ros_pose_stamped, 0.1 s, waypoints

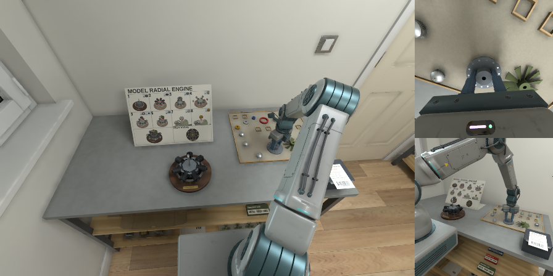R 584 -263 25, 0 -1 -100, 48 -88 1, 35. Base. Head -5 48. Camera 2 143 767, 67 -6 -74, -9 -100 0
pose: {position: {x: 0.5838, y: -0.2628, z: 0.0247}, orientation: {x: 0.968, y: 0.250, z: -0.001, w: 0.004}}
gripper: {position: 0.0348}
base: {forward: 0.0000, left: 0.0000, turn_left: 0.000}
head: {pan: -0.086, tilt: 0.837}

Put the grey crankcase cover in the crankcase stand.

pose: {position: {x: 0.5826, y: -0.2561, z: 0.0432}, orientation: {x: 0.968, y: 0.253, z: -0.002, w: 0.004}}
gripper: {position: 0.0248}
base: {forward: 0.0003, left: 0.0000, turn_left: 0.000}
head: {pan: -0.076, tilt: 0.839}
